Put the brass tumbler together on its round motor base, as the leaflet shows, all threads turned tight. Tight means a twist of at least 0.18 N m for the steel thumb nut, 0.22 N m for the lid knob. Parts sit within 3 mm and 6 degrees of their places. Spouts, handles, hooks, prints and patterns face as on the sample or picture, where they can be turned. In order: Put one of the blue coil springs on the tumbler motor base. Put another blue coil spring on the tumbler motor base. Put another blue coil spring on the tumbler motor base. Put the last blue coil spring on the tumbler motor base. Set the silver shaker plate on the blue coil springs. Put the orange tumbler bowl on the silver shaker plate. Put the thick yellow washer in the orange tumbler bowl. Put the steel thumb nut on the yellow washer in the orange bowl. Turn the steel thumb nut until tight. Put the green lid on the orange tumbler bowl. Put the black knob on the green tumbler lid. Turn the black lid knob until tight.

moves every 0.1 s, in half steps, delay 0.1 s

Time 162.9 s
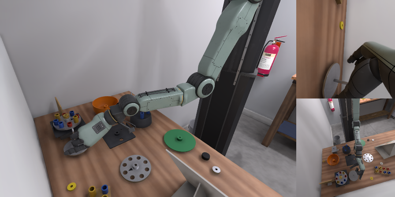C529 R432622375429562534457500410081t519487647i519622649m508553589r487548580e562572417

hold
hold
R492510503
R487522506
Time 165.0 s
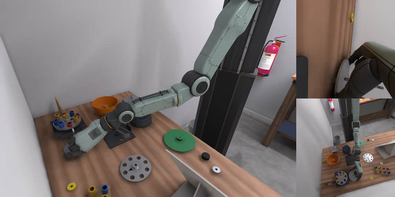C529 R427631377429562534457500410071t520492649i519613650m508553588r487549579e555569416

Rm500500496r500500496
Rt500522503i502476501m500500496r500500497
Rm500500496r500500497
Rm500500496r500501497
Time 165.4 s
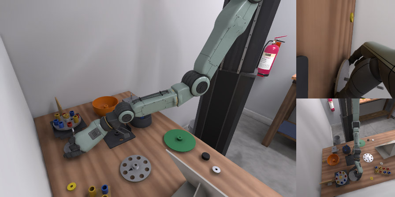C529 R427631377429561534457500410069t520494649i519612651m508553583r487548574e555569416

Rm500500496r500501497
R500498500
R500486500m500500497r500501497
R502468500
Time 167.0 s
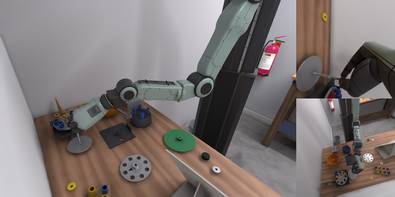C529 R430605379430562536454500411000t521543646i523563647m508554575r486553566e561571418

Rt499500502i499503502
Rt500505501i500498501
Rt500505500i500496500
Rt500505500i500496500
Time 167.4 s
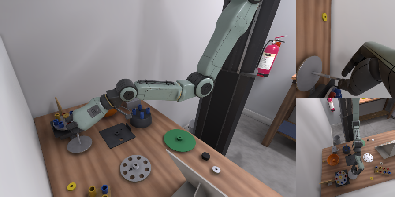C529 R430605379430562536454500411001t520541649i521569650m508553589r487548579e561571418

Rt500505500i501495500
Rt500499500i501495500
Rt500501500i500497500
Rt501505498i501495498m500500499r500500499
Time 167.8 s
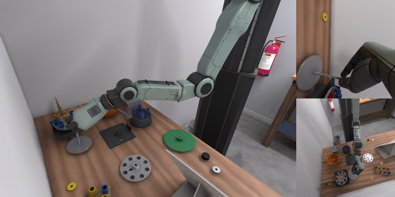C529 R430605379430562536453500411000t519544649i522564650m508553589r487548580e561571418

Rt500505498i500499498
Rt500496500i499508500
Rt500487501i498517501m500500501r500500501
Rt500485501i498517501
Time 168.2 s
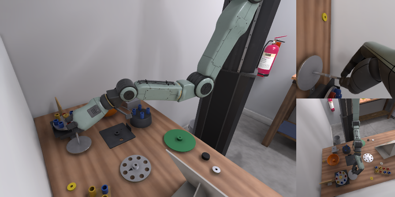C529 R430605379430562536454500411000t519544648i522566649m508553588r487548579e561571418

hold
hold
hold
hold
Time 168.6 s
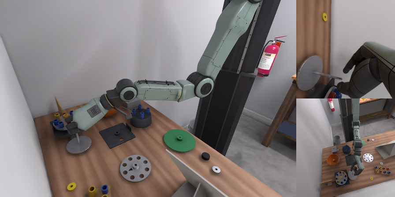C529 R430605379430562536454500411016t520531648i520580650m508553590r487548580e561571418

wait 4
R500508502500496500500
R501520504500488502500
R501532504501480504500
R501538506503474504500
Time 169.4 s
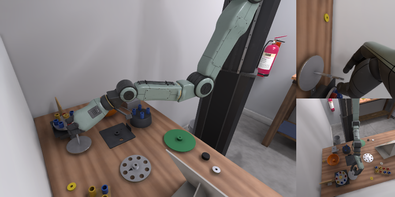C529 R430607380429561534457500410016t520531648i520580650m508553590r487548580e561572419

R501540508503472504500
R499540508501472504500
R499540506501474504500
R499538506501474504500
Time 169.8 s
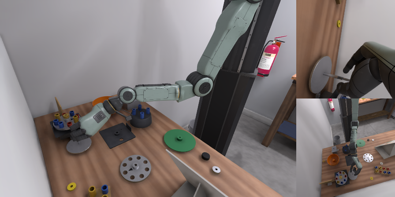C529 R429617380421558517479500402016t520531648i520580650m508553590r487548580e561572422

R499538508501474504500
R499532506500478502500
R501522504500484502500
R500512502500490502500
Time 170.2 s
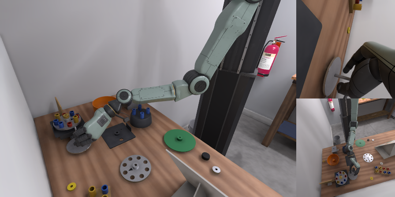C529 R429624381418557505495500400016t520531648i520580650m508553590r487548580e558571424

hold
hold
hold
Rt500504500i500497500
Rt500505500i500496500
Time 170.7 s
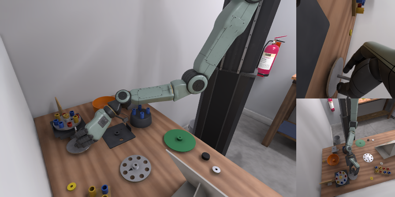C529 R429626381417556501499500400016t520531648i520580650m508553590r487548580e557571424

Ri500496500
Rt500504500i501496500
Rt500503500i501496500
Rt500503500i501496500
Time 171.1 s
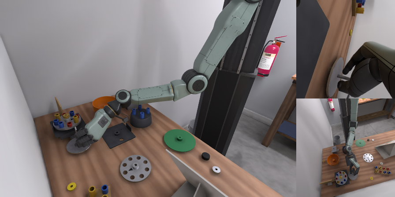C529 R429626381417556501499500400008t520537648i521576650m508553590r487548580e557571424

Rt500503500i500496500
Rt500504500i500496500
Ri500496500
Rt499504500i500496500
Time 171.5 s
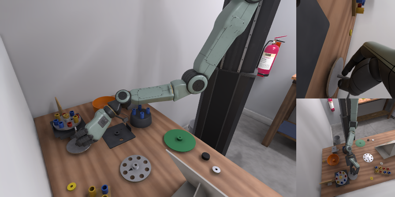C529 R429626381417556501499500400002t520541648i522571650m508553590r487548580e557571424

Rt499504500i500496500
Rt500504500i499500500
Rt500499500i500499500
Rt501509497i502490496m500500498r500500498
Rt502517493i504480492m500499496r500500496
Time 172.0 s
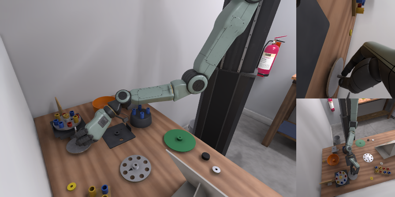C529 R429626381417556501499500400000t519544649i521569651m508553590r487548580e557571424

Rt503524490i505475489
Ri504477490m500500496r500500496
Rm500500496r500500497
Rm500500496r500500497
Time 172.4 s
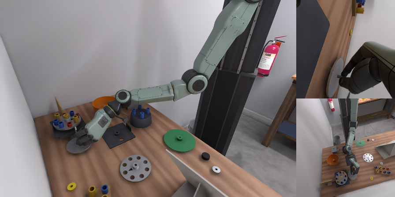C529 R429626381417556501499500400000t520546648i522566649m508552585r487548575e557571425

Rm500500496r500501497
Rm500500496r500501497
R502492498
R504480497m500500497r500501497
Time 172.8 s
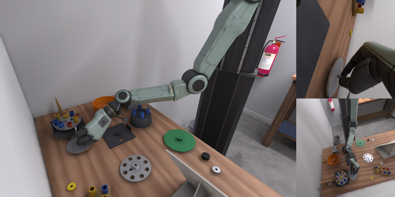C529 R429626381417556501499500400000t520546648i522566649m508553580r487549571e557571425

R508466497
R512452496m500501497r500501498
R513452494r500501498
R509462494
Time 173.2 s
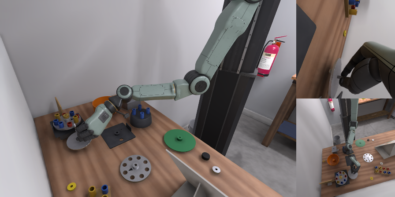C529 R431618380417556501499500400000t519546648i522566649m508553577r487550569e560572425

R506478497
R502490500
hold
hold
